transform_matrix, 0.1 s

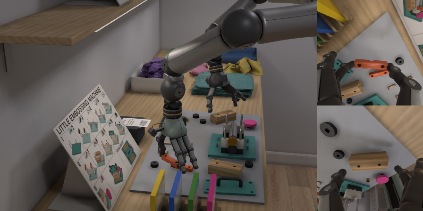R 444 -271 74, -23 25 -94, -74 -67 0, 118, tips 0 -69 145, 23 102 129, 0 67 147, -23 103 129. L 567 287 93, 1 1 -100, 76 -65 0, 74, tips 0 49 145, 23 -84 142, 0 -43 147, -23 -89 140. Base. Camera 337 1568 765, 19 -92 -35, -98 -21 -1
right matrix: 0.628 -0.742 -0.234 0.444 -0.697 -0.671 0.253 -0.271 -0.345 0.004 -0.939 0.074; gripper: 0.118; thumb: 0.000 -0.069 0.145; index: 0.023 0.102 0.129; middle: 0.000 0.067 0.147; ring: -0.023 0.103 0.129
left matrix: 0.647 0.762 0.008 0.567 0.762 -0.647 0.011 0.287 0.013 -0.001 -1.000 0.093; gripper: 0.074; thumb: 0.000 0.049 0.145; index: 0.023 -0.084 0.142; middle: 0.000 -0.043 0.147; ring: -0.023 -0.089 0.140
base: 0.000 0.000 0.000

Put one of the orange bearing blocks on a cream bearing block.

right matrix: 0.629 -0.742 -0.234 0.444 -0.697 -0.671 0.254 -0.271 -0.345 0.004 -0.939 0.075; index: 0.023 0.103 0.130
left matrix: 0.568 0.823 0.005 0.548 0.823 -0.568 0.011 0.263 0.012 -0.002 -1.000 0.132; gripper: 0.060; thumb: 0.000 0.032 0.144; index: 0.023 -0.080 0.144; middle: 0.000 -0.017 0.142; ring: -0.023 -0.087 0.141
